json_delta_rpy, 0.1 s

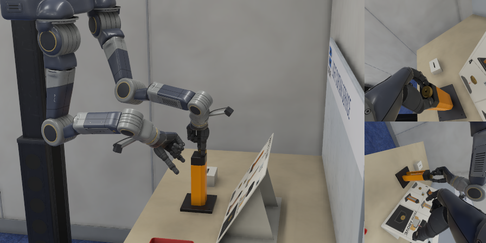R 450 -192 262, 64 0 -77, 0 100 0, 60, tips 15 -4 125, 15 98 125, 6 43 74, -10 41 66, -22 39 60. L 485 68 222, 0 0 -100, 24 -97 0, 32, tips 15 -24 124, 23 -70 125, 6 -70 125, -10 -41 66, -21 -39 59. Base. Camera 773 -1722 871, -19 94 -29, 98 19 -1

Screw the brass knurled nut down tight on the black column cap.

{"left": {"position": {"x": 0.6, "y": -0.4, "z": 0.5}, "rotation": {"roll": 0.0, "pitch": 0.0, "yaw": 2.5}}}
